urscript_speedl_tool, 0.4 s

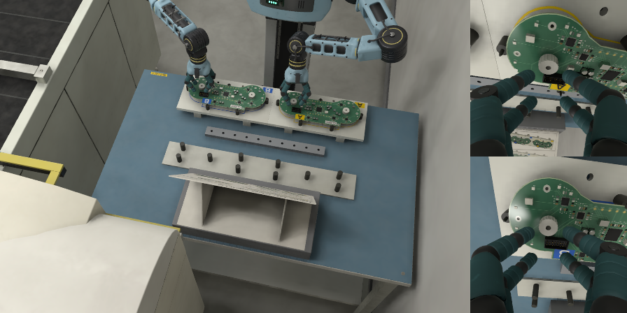R -168 1430 1147, -2 100 -10, 99 1 -11, 31, tips 18 -24 131, 19 24 131, -19 22 131, -19 -23 131. L 181 1425 1070, -2 91 -41, 100 1 -1, 30, tips 19 23 131, 19 -23 131, -19 -22 131, -19 22 131. Base. Camera 1526, -2 86 50, 100 3 0

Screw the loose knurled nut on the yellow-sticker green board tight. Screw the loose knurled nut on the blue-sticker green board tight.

speedl(in_tool([0.012, 0.028, -0.002, -0.19, 0.01, -1.85]), a=5) # right
rq_move(185) # right
set_thumb([0.000, 0.000, 0.000]) # right
set_index([0.000, 0.000, 0.000]) # right
set_middle([0.000, 0.000, 0.000]) # right
set_ring([0.000, 0.000, 0.000]) # right
speedl(in_tool([0.012, 0.032, 0.001, -0.68, 0.31, -2.03]), a=5) # left
rq_move(185) # left
set_thumb([0.000, 0.000, 0.000]) # left
set_index([0.000, 0.000, 0.000]) # left
set_middle([0.000, -0.002, 0.000]) # left
set_ring([0.000, 0.000, 0.000]) # left
set_base([0.000, 0.000, 0.000])
